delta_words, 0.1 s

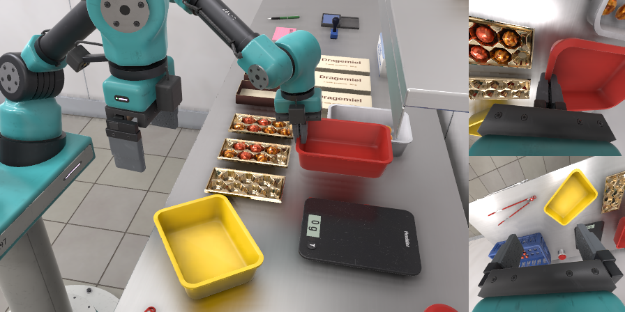R -114 358 523, 0 100 0, 30 0 95, 94. L 149 581 866, 15 99 -3, 97 -15 -20, 2. Camera 677, 0 59 80, 100 0 0

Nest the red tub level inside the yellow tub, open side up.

R right 0 L up 21 near 1 tipaway 0 close 2
